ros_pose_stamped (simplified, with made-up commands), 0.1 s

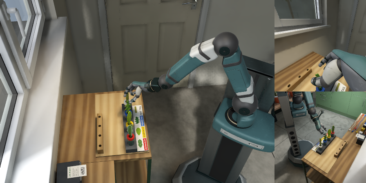R 220 -543 220, 61 -34 -71, -52 -85 -4, 26, tips 15 18 124, 16 75 126, 6 43 74. Base. Camera 1089 18 1358, -60 -35 -72, -50 87 0
pose: {position: {x: 0.2196, y: -0.5426, z: 0.2197}, orientation: {x: 0.890, y: -0.256, z: 0.369, w: 0.086}}
gripper: {position: 0.0263}
thumb: {thumb_x: 0.0153, thumb_y: 0.0181, thumb_z: 0.1245}
index: {index_x: 0.0156, index_y: 0.0754, index_z: 0.1259}
middle: {middle_x: 0.0062, middle_y: 0.0433, middle_z: 0.0743}
base: {forward: 0.0000, left: 0.0000, turn_left: 0.000}

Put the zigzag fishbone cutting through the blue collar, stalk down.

pose: {position: {x: 0.2201, y: -0.5416, z: 0.2149}, orientation: {x: 0.885, y: -0.251, z: 0.380, w: 0.097}}
thumb: {thumb_x: 0.0155, thumb_y: 0.0180, thumb_z: 0.1245}
index: {index_x: 0.0156, index_y: 0.0755, index_z: 0.1259}
middle: {middle_x: 0.0061, middle_y: 0.0433, middle_z: 0.0743}
base: {forward: 0.0002, left: 0.0000, turn_left: 0.000}
